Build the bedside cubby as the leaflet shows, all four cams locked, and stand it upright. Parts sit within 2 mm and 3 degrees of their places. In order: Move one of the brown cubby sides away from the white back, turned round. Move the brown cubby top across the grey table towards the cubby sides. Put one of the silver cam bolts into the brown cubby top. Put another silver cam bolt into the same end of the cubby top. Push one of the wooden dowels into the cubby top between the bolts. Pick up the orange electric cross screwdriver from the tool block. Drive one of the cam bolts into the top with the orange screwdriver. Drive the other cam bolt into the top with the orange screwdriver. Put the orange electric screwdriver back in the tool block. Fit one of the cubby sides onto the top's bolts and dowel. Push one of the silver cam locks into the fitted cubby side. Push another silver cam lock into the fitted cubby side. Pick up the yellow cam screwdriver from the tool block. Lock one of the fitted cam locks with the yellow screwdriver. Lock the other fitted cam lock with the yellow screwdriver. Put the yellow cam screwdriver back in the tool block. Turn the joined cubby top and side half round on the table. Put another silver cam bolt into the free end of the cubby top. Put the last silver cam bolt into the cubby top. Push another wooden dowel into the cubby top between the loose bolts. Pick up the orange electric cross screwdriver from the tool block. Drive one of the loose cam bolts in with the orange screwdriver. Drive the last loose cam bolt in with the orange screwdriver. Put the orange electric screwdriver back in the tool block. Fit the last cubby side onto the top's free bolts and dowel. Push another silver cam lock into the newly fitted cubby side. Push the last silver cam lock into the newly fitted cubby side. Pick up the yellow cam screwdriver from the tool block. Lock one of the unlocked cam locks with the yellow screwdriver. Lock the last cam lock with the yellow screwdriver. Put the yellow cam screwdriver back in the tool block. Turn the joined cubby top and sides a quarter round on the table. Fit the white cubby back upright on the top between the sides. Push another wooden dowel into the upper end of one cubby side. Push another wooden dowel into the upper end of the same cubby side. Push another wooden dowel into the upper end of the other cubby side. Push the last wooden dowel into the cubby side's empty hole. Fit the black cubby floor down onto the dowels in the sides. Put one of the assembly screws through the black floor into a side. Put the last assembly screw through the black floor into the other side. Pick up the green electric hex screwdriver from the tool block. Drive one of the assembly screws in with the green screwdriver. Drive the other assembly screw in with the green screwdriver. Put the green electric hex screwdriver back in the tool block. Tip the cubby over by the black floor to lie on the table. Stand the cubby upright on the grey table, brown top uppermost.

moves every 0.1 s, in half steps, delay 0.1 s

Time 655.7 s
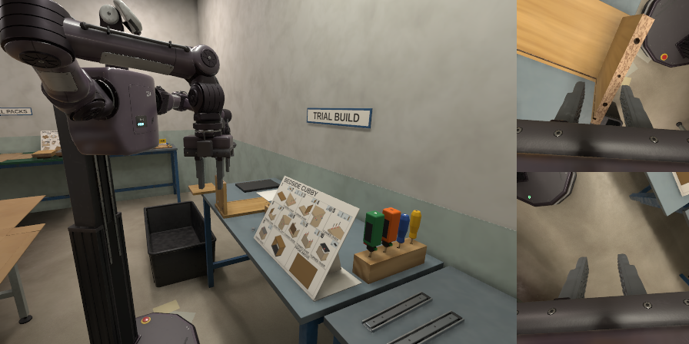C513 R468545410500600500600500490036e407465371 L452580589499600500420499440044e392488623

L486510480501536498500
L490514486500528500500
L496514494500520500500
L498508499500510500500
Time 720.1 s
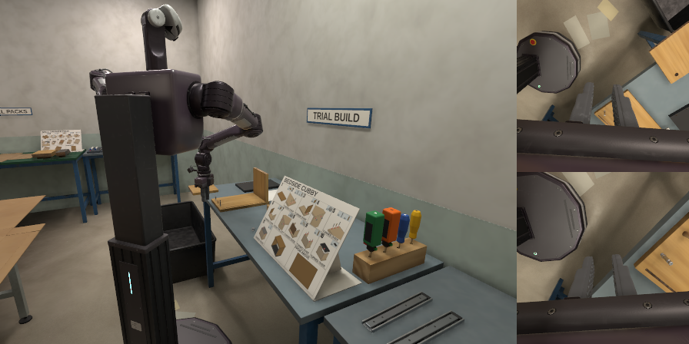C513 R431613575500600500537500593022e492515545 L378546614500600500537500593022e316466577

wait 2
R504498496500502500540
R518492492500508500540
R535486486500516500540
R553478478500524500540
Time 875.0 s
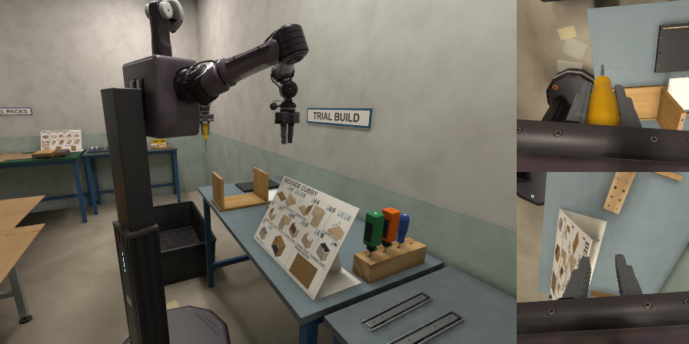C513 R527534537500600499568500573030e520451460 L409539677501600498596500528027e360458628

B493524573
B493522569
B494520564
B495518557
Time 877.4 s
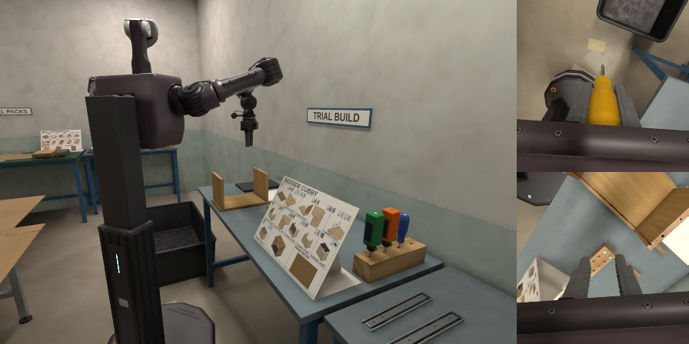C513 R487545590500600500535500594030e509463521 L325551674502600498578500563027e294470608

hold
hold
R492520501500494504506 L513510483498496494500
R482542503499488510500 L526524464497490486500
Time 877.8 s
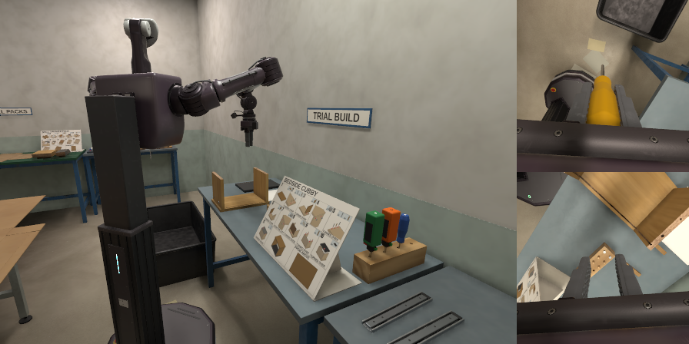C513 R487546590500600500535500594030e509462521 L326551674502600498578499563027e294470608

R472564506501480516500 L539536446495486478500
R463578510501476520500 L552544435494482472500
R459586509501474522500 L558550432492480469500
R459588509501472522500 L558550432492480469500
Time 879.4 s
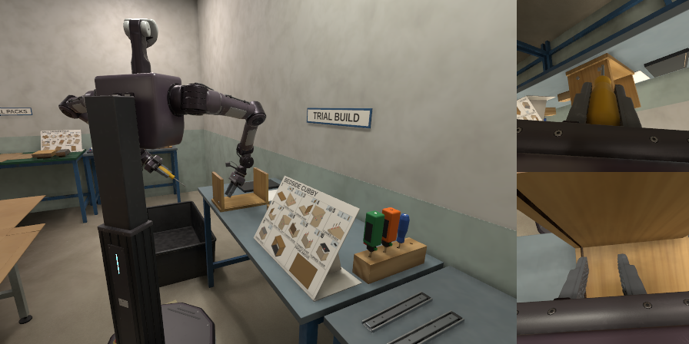C513 R454619599450584478459500591036e493505559 L374594617581559506512474596027e272497588

R487536491 L554546431494480468500
R491526491 L554548433494480470500
R494514496 L554548435494480470500
L552548435494480470500
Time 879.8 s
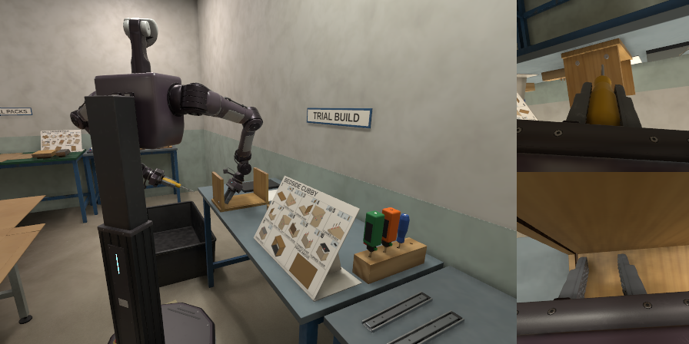C513 R452625598450584478460500591036e491509559 L385603605590541515494478597027e278509593

L552548433492480469500
L552548433492480469500
L552546433494480470500
L552546433494480470500e577612427
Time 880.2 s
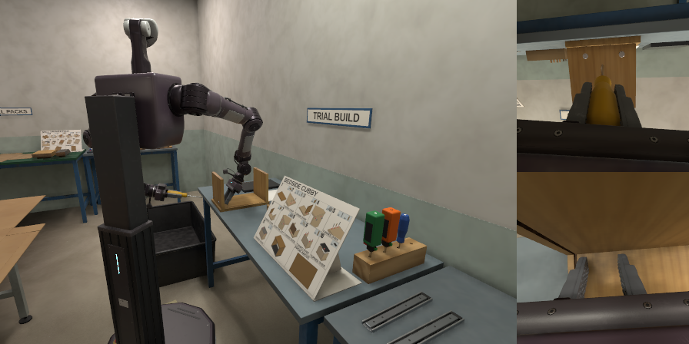C513 R452625598450584478460500592036e490510559 L396613592594521527475488596027e291533590

L550546435494480472500e584604409
L552542443494480474500e587588399
L552526471495488484500
L550510501498496494500
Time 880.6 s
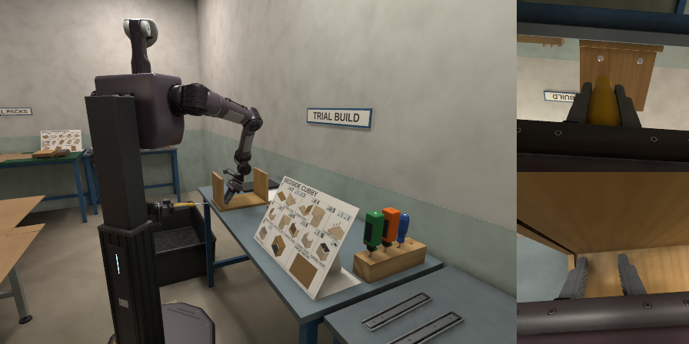C513 R452625598450584478460500592036e490510559 L408623579592503539461500592027e309556570

L539502517
L527500514
R498498498 L514500507
hold
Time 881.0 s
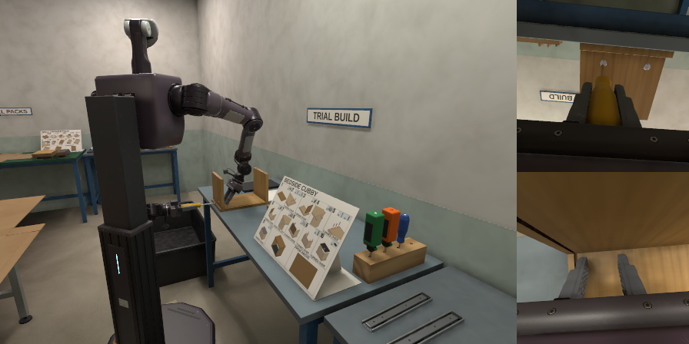C513 R452626598450584478460500592036e490510559 L416624582592502540460500592027e316559568

L498498498
hold
hold
hold
L498500500
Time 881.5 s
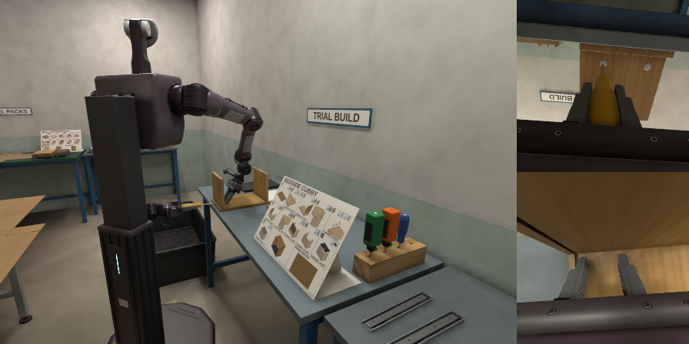C513 R452625598450584478460500592036e491510559 L416624582592502540460500592027e316559568

L498500500
L498500500
hold
hold
R492498496 L506498500498498498500
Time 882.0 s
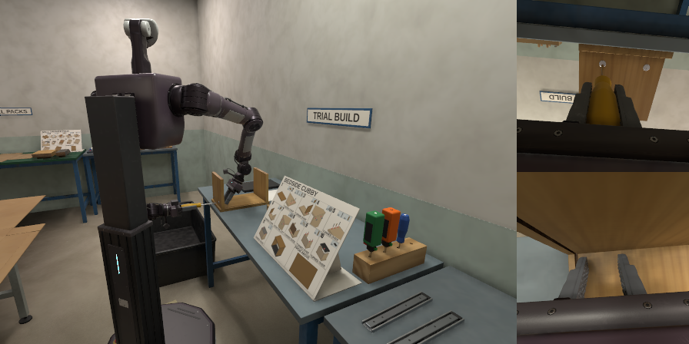C513 R452625598450584478460500592036e491510559 L416624582592502540460500592027e316559568

R486496495 L512498505498498496500
R486496493 L512498505
R490498495500500498500 L508498503
L506500502
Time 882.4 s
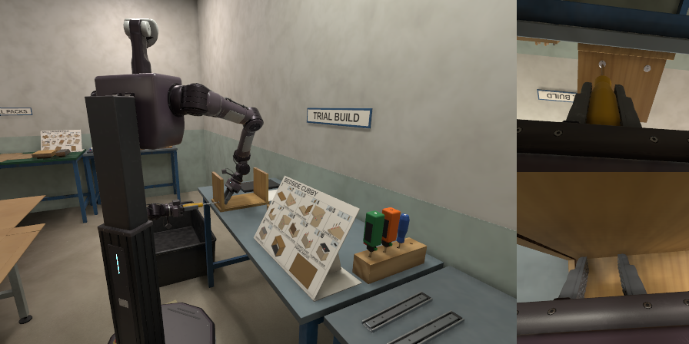C513 R450625597450584478460500592036e491510559 L418624583591501541459501591027e318560567

L506500502
L506498502
L504498502
L504498502512498505500
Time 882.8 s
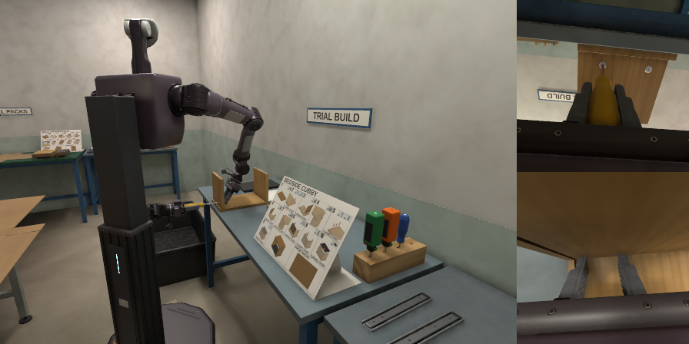C513 R450625597451584478460500592036e491509559 L419624584591500541459501591027e319560567

L504498502525498512500
L504498502539500518500
L504498502553500523500
L504500502556498526500
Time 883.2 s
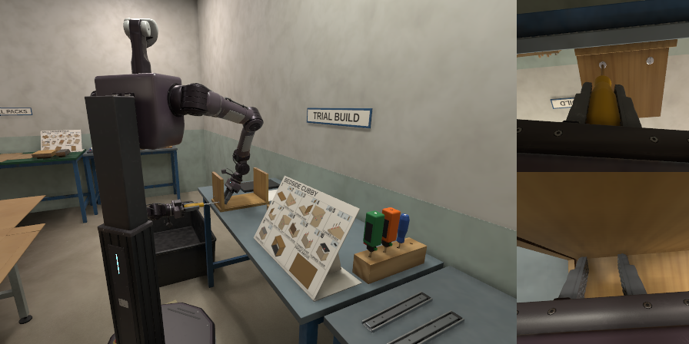C513 R450625597451584478460500592036e491509559 L419624584591500541461477589027e320560568

L504498502558498526500e519498513
L504498502558500528500
L504498502558500528500e506498504
L504500502558500526500
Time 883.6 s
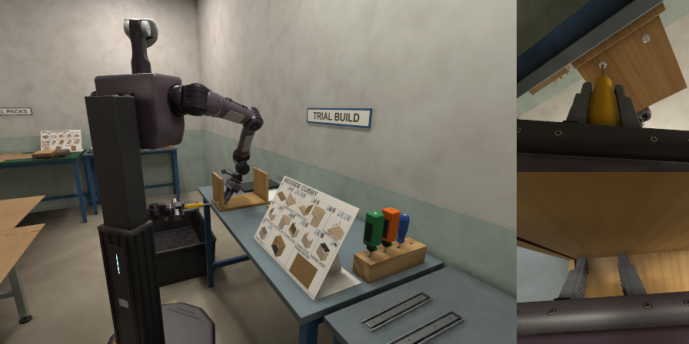C513 R450625597451584478460500592036e491509559 L419624584591500541469434569027e322560570

L504500502558500526500e502502498
L504498502558498526500
L504498500556498528500e502500502
L504498502558498528500
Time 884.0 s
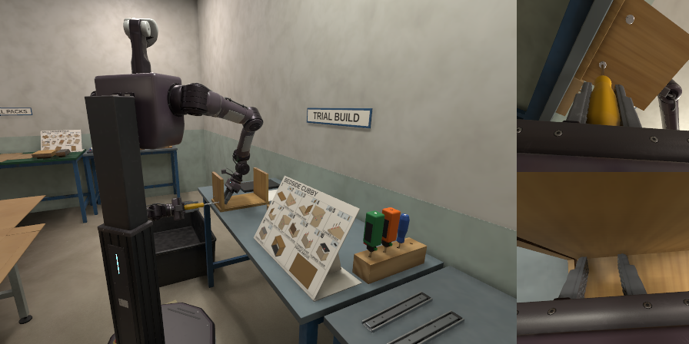C513 R450625597451584478460500592036e491509559 L419624584591499541484407533027e323560569

L504500502558500526500e504500504
L504500502558500526500e498502500
L504498502556498528500
L504498500556498528500
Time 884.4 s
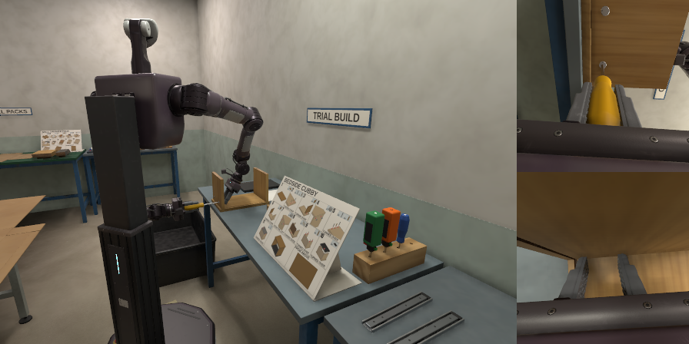C513 R450625598451584478460500592036e491509559 L419624584591499541503401490027e323560569

L504500502558500526500e504500500
L504500502558500526500
L504498502558498528500e500500502
L504498502558498528500
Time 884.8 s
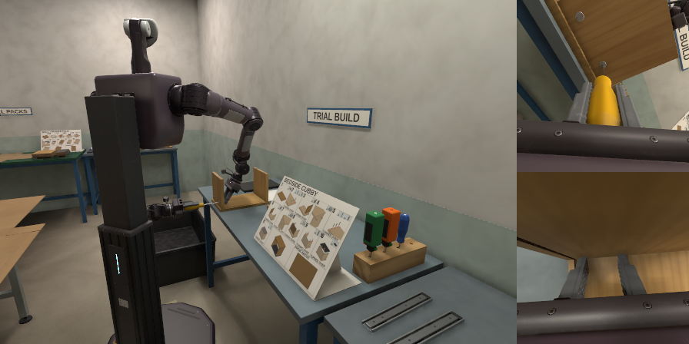C513 R450625598451584478460500592036e491509559 L419624584591498540521416449027e323560569

L504500502556500526500e502498504
L504500502547500521500
L504500502533498516500
L504498500517498509500
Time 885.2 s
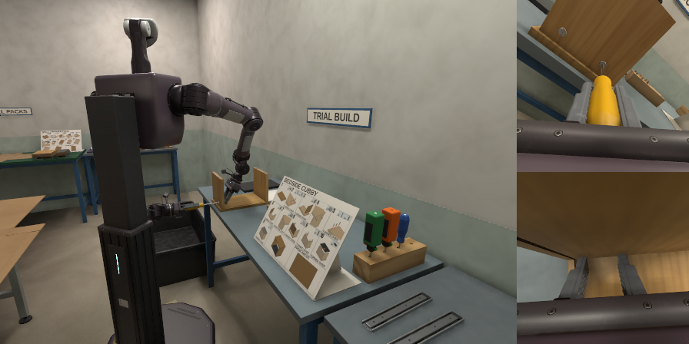C513 R450625598451584478460500592036e491509559 L419624584592498540533445423027e323560569

hold
L504500502
hold
hold
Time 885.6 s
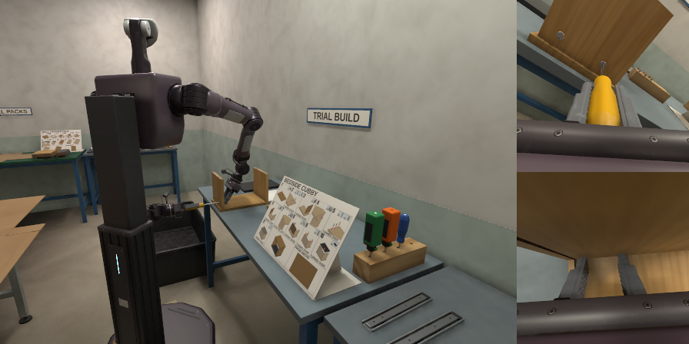C513 R450625598451584478460500592036e491509559 L419624584592498540534450421027e323560569

R487498491 L510498505
R483498489 L516498507
R481500491 L516498507506500504500
R481500491 L518498507512500507500
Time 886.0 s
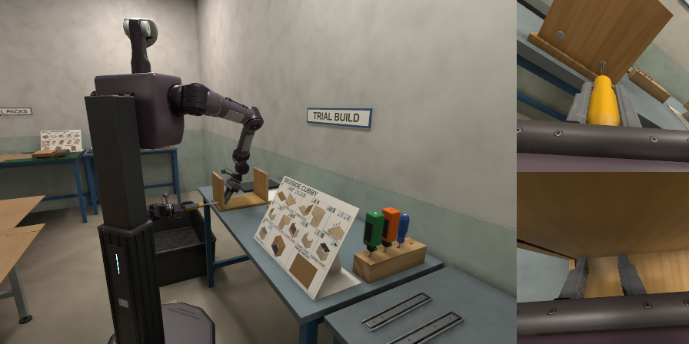C513 R450625597452585479460500592036e491509559 L419624584592498540534450420027e323560569

L518498507517500509500
L518498507521500511500
L518498507523500513500
L518498507525498514500e500498506
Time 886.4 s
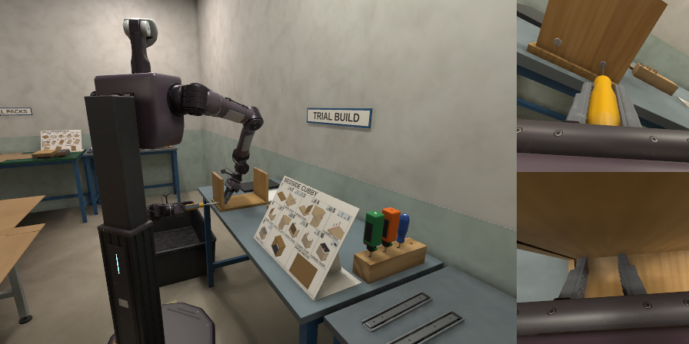C513 R450625598452585479460500592036e491509559 L419624584592498540537464414027e324560569

R481502489 L518498507525498514500e496500502
L516498507523500513500e502498506
L515498509523500513500e509496513
L516498507525500514500e511498513
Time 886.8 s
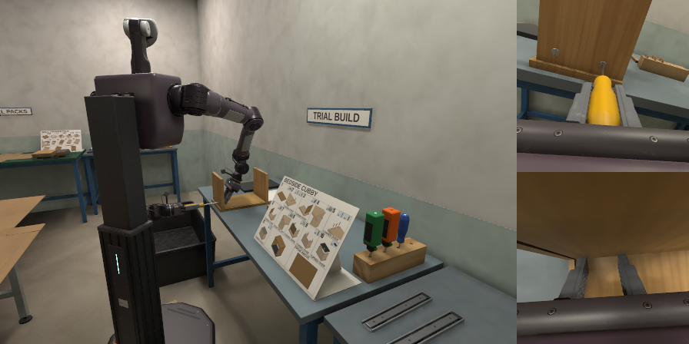C513 R450625598452585479460500592036e491509559 L419624584592498540539487409027e323560569

L518498507525498514500
L518498507525498514500
L515498509527500516500e501500508
R481500489 L515498509529500516500e500498506
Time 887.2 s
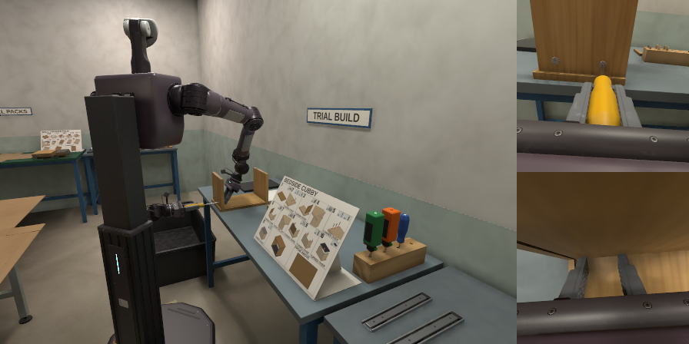C513 R450625598452585479460500592036e491509559 L419624584592499540540503408027e324560569

L518498507525500512500e507500508
L518498507517500509500e511500509
L518496507510500507500
L518496507506500504500
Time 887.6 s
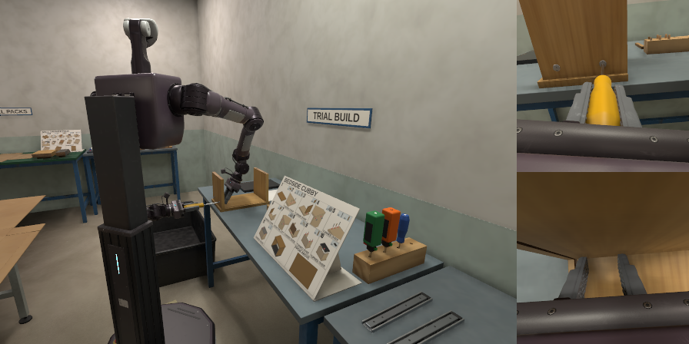C513 R451625598453586479460500592036e491509559 L419624584592499540539518410027e323560569

hold
hold
hold
hold
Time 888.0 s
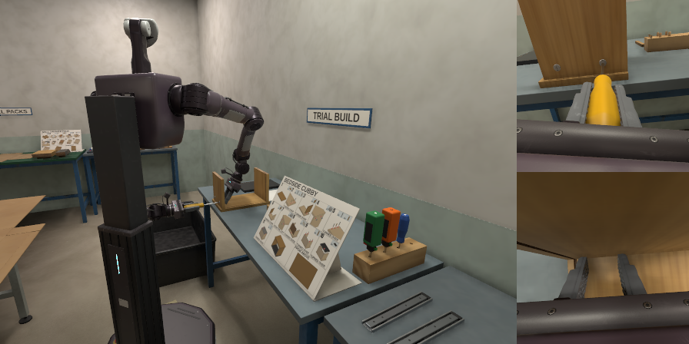C513 R451625598452585479460500592036e492509559 L419624584592500540539519410027e323560569

R479500489498498506500
hold
hold
L516494507
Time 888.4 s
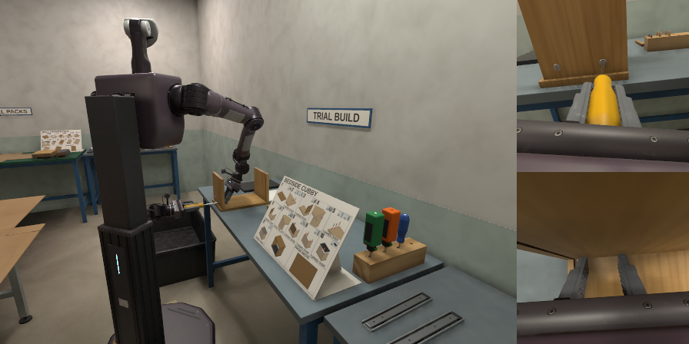C513 R451625598452585479460500592036e492509559 L419624584592500540539520410027e323560570

R479502489
hold
R481500489 L514494505
R491500491 L502494500
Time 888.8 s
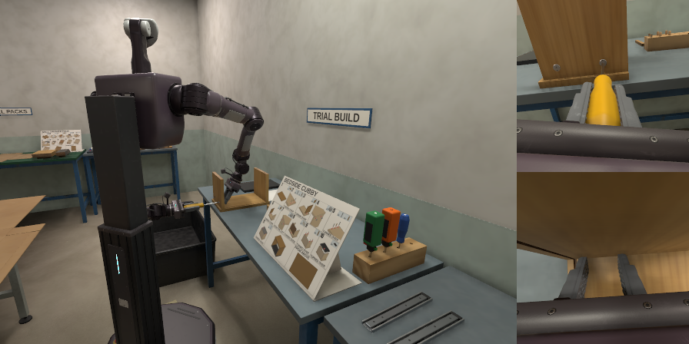C513 R450625598452585479460500592036e491509559 L419624584592500540539520410027e323560570

R496502496 L492494496
R506502500 L481496489
R512498503 L475498486e477500489
R508498502 L483500491
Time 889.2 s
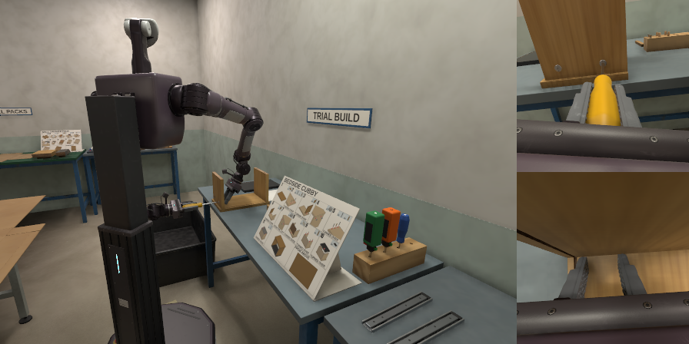C513 R451625598450584478460500591036e491510559 L417624583592500539539520410027e321559570

hold
hold
hold
hold
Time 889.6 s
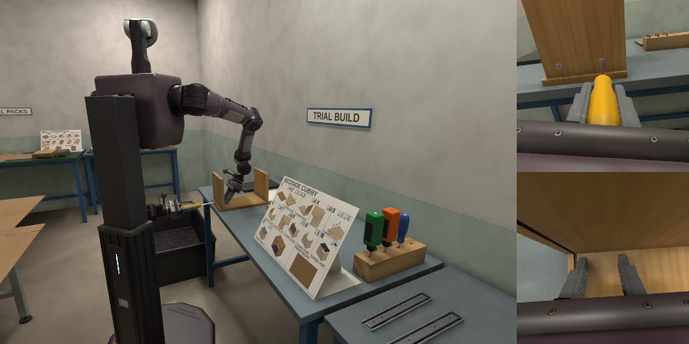C513 R452625598450584478459500591036e490510560 L416624582592499540539520410027e319559568

R494498508 L493498514
R489498519 L486500529
R484498535 L481502549
R481498545 L476502561
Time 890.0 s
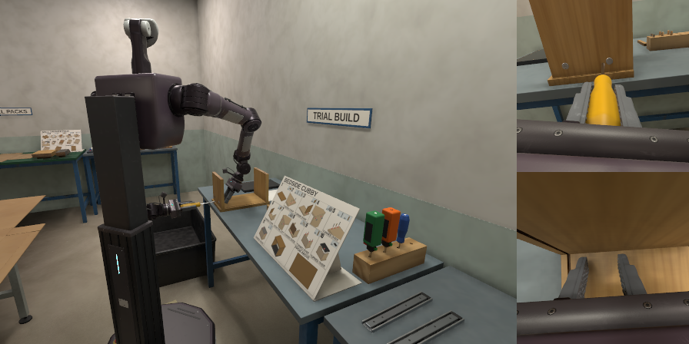C513 R451625601450584478459500591036e489510561 L414624587592500540539520410027e318559570

R479500547500502500500 L476500567
R479500545 L476502565
R479500545 L481500551
R481498545 L486500535498498500500
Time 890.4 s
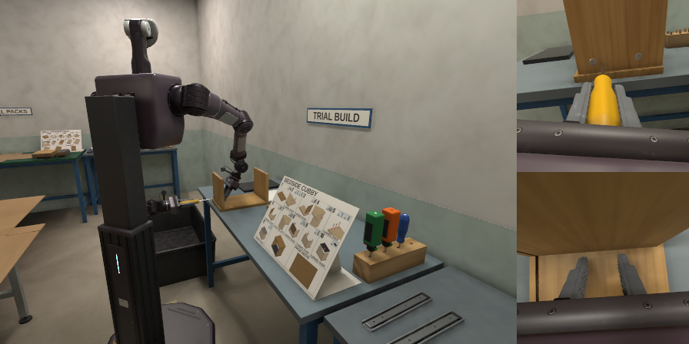C513 R446625612450584478460500592036e479513567 L409625601592499539539520410027e316557575

R484498535 L493500516482498493500
R489498523 L498498502461500484500
R495498510 L500498494438500472500
L500498494420500465500
